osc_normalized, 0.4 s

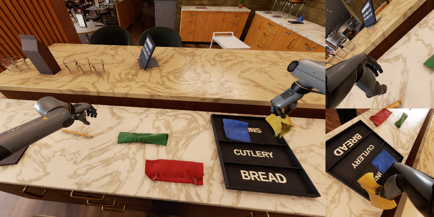R 607 -535 168, -1 -48 -88, -2 88 -48, 0, tips 14 37 124, 24 50 125, 6 53 126, -13 48 121. L 539 439 102, 3 1 -100, -100 9 -3, 35, tips 17 -21 123, 26 -72 125, 6 -72 124, -15 -73 121. Base. Head 6 46. Camera 130 8 645, 69 7 -72, 10 -100 0

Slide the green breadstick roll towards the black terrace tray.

[0.009, -0.071, -0.099, 0.025, -0.011, -0.002, 1.00, 0.000, 0.000, 0.000, 0.000, 0.000, 0.000, 0.000, 0.000, 0.000, 0.000, 0.000, 0.000, 0.000, 0.000, 0.000, 0.000, 0.000, 0.000, 0.27, 0.000, 0.000, 0.000, 0.000, 0.000, 0.000, 0.000, 0.000, 0.000, 0.000, 0.000, 0.000, 0.000, 0.000, 0.000, 0.000, 0.000]
